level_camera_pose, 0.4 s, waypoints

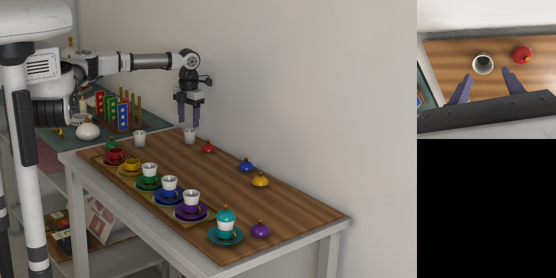R -64 699 1936, 0 100 -1, 72 -1 -69, 61. Base. Camera 1555, 0 37 93, 100 -1 0
R484675734500600499572499431061 B500500500

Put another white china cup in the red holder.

R485677737500600500572500431061
